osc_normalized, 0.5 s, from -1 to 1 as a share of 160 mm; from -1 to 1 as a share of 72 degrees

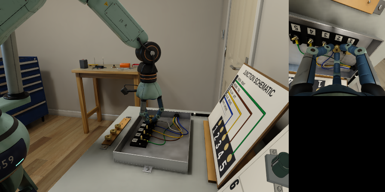R 463 278 39, 1 1 -100, 26 97 1, 17, tips 0 -17 146, 14 9 146, -13 8 146. Base. Camera 622 -348 343, -26 91 -31, 96 26 -3

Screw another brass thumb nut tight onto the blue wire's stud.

[0.000, 0.000, 0.002, -0.001, 0.007, -0.824, 0.97, 0.000, 0.000, 0.000, 0.000, 0.000, 0.000, 0.000, 0.000, 0.000, 0.000, 0.000, 0.000]
